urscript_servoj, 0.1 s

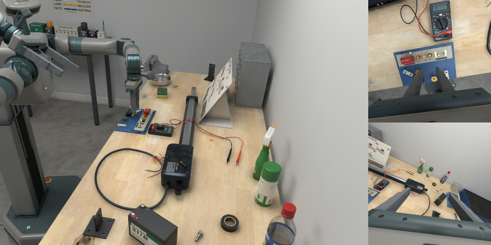R joints 29 90 46 141 -87 110 40, 360 -492 1360, 83 -24 -50, -12 -96 27, 128. L joints 88 8 -84 95 -92 96 -111, 559 -64 985, 0 0 -100, -28 -96 0, 42. Torso joints 713. Base. Camera 620 -1434 1721, 13 85 -51, 99 -12 6
servoj([0.5052, 1.5787, 0.7963, 2.4568, -1.5183, 1.9256, 0.6946]) # right
rq_move(0) # right
servoj([1.5280, 0.1476, -1.4676, 1.6502, -1.6101, 1.6674, -1.9294]) # left
rq_move(170) # left
set_torso([0.713])
set_base([0.000, 0.000, 0.0000])

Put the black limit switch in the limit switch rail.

servoj([0.5049, 1.5812, 0.7961, 2.4576, -1.5170, 1.9239, 0.6967]) # right
servoj([1.5196, 0.2614, -1.4616, 1.8157, -1.5993, 1.6731, -1.8771]) # left
rq_move(129) # left
set_base([0.000, 0.000, 0.0001])
